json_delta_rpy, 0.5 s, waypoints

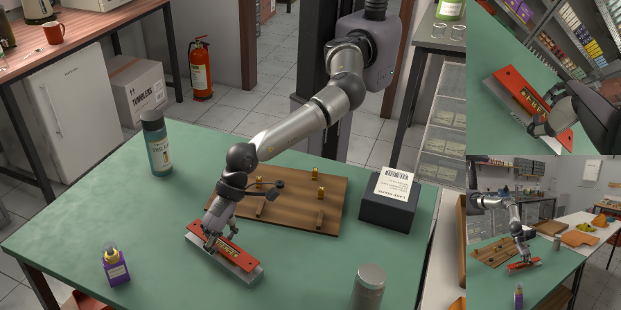R 240 -756 46, 3 1 -100, 13 -99 -1, 21, tips 14 16 91, 14 60 92, 5 38 53, -8 36 47. Base. Camera 752 -1101 749, -64 49 -59, 63 77 -5

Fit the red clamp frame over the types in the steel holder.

{"arm": {"position": {"x": 0.7, "y": 0.0, "z": -5.5}, "grip": 0.07, "thumb": {"thumb_x": -0.5, "thumb_y": 4.8, "thumb_z": -2.2}, "index": {"index_x": 1.1, "index_y": -6.9, "index_z": -2.6}, "middle": {"middle_x": 0.0, "middle_y": 0.0, "middle_z": -0.1}, "ring": {"ring_x": 0.0, "ring_y": -0.7, "ring_z": 0.7}}, "base": {"forward": -0.1, "left": 0.4, "turn_left": 0.0}}
